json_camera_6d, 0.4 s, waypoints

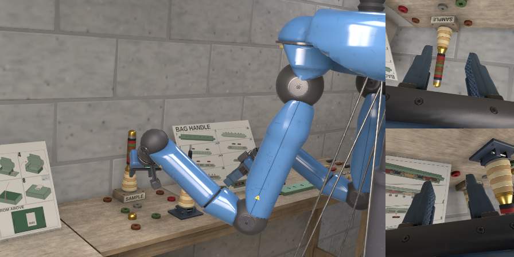R 134 187 1689, -73 62 30, -25 17 -95, 46. L -161 135 1443, -26 44 86, -96 -2 -27, 49. Base. Camera 622, 8 -98 -20
{"right": {"position": [0.134, 0.187, 1.689], "rotation": [0.639, 0.769, -0.033, -0.252, 0.169, -0.953], "gripper": 0.046}, "left": {"position": [-0.161, 0.135, 1.443], "rotation": [0.100, 0.900, -0.424, -0.961, -0.023, -0.275], "gripper": 0.049}, "base": [0.000, 0.000, 0.000]}

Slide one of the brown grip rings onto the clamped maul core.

{"right": {"position": [0.263, 0.217, 1.758], "rotation": [0.661, 0.750, -0.036, -0.250, 0.175, -0.952], "gripper": 0.046}, "left": {"position": [-0.161, 0.135, 1.443], "rotation": [0.100, 0.900, -0.425, -0.961, -0.023, -0.277], "gripper": 0.049}, "base": [0.000, 0.000, 0.000]}
